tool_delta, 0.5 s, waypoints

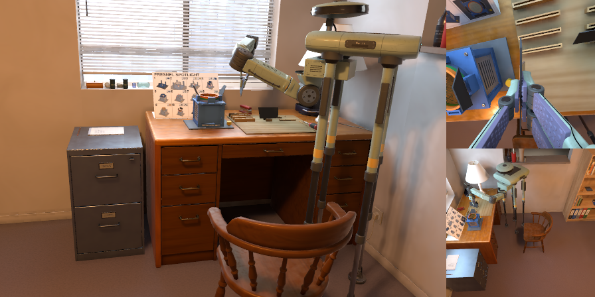R 127 337 2285, -15 99 1, 99 15 6, 1. Base. Camera 576, 1 31 95, 100 -5 0

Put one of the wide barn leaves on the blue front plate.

R421436489515514576499
